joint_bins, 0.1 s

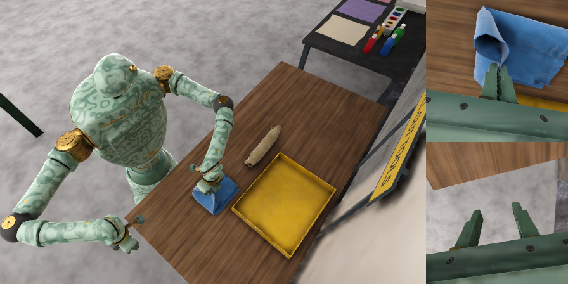R joints 108 68 -99 114 -121 105 -79, 452 -337 132, 0 1 -100, 100 1 0, 48. L joints 99 15 -94 80 121 -97 90, 539 24 95, -1 -9 -100, 7 99 -9, 3. Torso joints 263. Base. Camera 849 -242 1106, -39 39 -83, 76 65 -5

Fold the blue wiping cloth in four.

128 128 128 128 128 128 128 112 119 140 132 133 121 137 117 0 128 128 128 128
